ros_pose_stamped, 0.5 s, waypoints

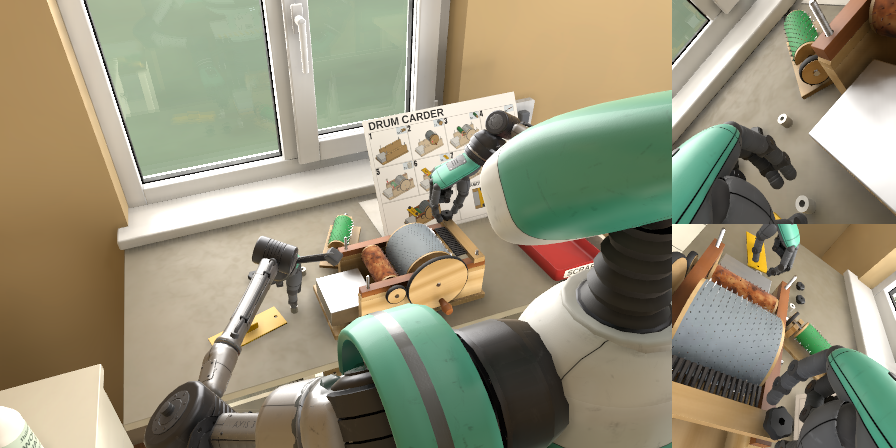R 603 -165 985, -1 -1 -100, 26 97 -1, 11, tips 2 29 124, 28 66 126, 7 44 71, -9 40 63, -22 39 57. L 570 204 895, 0 3 -100, -96 27 1, 30, tips 15 -25 124, 23 -69 125, 6 -69 125, -10 -40 66, -21 -39 60. Base. Camera -215 330 1655, 77 -23 -59, -32 -95 -5
right_pose: {position: {x: 0.6030, y: -0.1650, z: 0.9850}, orientation: {x: -0.130, y: -0.992, z: 0.003, w: 0.003}}
right_gripper: {position: 0.0113}
right_thumb: {thumb_x: 0.0018, thumb_y: 0.0285, thumb_z: 0.1242}
right_index: {index_x: 0.0277, index_y: 0.0659, index_z: 0.1256}
right_middle: {middle_x: 0.0066, middle_y: 0.0438, middle_z: 0.0705}
right_ring: {ring_x: -0.0094, ring_y: 0.0403, ring_z: 0.0627}
right_little: {little_x: -0.0216, little_y: 0.0395, little_z: 0.0568}
left_pose: {position: {x: 0.5700, y: 0.2036, z: 0.8954}, orientation: {x: -0.606, y: 0.795, z: 0.011, w: 0.006}}
left_gripper: {position: 0.0297}
left_thumb: {thumb_x: 0.0152, thumb_y: -0.0245, thumb_z: 0.1243}
left_index: {index_x: 0.0234, index_y: -0.0693, index_z: 0.1252}
left_middle: {middle_x: 0.0063, middle_y: -0.0692, middle_z: 0.1250}
left_ring: {ring_x: -0.0101, ring_y: -0.0401, ring_z: 0.0658}
left_little: {little_x: -0.0215, little_y: -0.0390, little_z: 0.0597}
base: {forward: 0.0000, left: 0.0000, turn_left: 0.000}

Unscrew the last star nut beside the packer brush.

right_pose: {position: {x: 0.6030, y: -0.1650, z: 0.9852}, orientation: {x: -0.129, y: -0.992, z: 0.003, w: 0.003}}
right_gripper: {position: 0.0000}
right_thumb: {thumb_x: 0.0156, thumb_y: 0.0369, thumb_z: 0.1222}
right_index: {index_x: 0.0162, index_y: 0.0569, index_z: 0.1236}
right_middle: {middle_x: 0.0065, middle_y: 0.0438, middle_z: 0.0706}
right_ring: {ring_x: -0.0094, ring_y: 0.0403, ring_z: 0.0622}
right_little: {little_x: -0.0214, little_y: 0.0395, little_z: 0.0569}
left_gripper: {position: 0.0296}
left_thumb: {thumb_x: 0.0154, thumb_y: -0.0246, thumb_z: 0.1243}
left_index: {index_x: 0.0234, index_y: -0.0689, index_z: 0.1252}
left_middle: {middle_x: 0.0063, middle_y: -0.0693, middle_z: 0.1249}
left_ring: {ring_x: -0.0102, ring_y: -0.0403, ring_z: 0.0655}
left_little: {little_x: -0.0212, little_y: -0.0391, little_z: 0.0597}
